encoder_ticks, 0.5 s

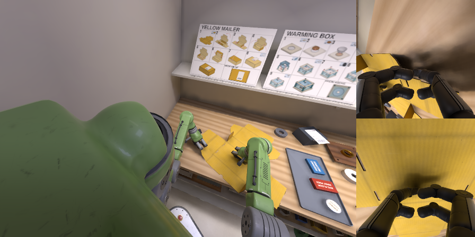R joints -31 25 30 41 30 -100 -33, 594 103 18, 21 10 -97, -9 99 8, 0, tips 0 1 146, 18 11 108, -18 11 108, -18 -11 108. L joints 36 -9 43 68 90 -145 -66, 445 309 16, 15 -51 -85, 17 86 -48, 0, tips 0 -1 147, 18 -11 108, -18 -11 108, -18 11 108. Torso joints 754. Base. Head 54 46. Camera 76 66 742, 40 56 -72, 81 -58 0
1698,2338,2390,2516,2385,907,1672,0,0,1,146,18,11,108,-18,11,108,-18,-11,108,2456,1951,2540,2824,3074,396,1300,0,0,-1,147,18,-11,108,-18,-11,108,-18,11,108,754,0,0,2048,2665,2575

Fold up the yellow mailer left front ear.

1697,2349,2366,2498,2379,927,1663,7,5,-12,153,18,12,109,-18,11,108,-18,-11,108,2371,1855,2653,2874,3106,375,1429,0,0,-1,147,18,-12,109,-18,-11,108,-18,11,109,753,0,0,2048,2665,2575
